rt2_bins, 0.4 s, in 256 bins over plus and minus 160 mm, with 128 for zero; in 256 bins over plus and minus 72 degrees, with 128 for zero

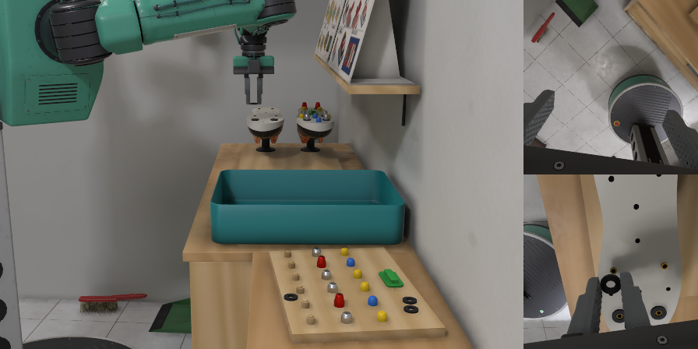R 621 -25 191, 0 -1 -100, 87 -49 0, 20. L 552 374 436, 0 0 -100, 0 -100 0, 110. Base. Camera -349 -1546 431, 53 81 -24, 84 -55 0

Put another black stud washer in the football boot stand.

0 129 129 120 128 128 127 255 128 128 128 128 128 128 0 128 128 128
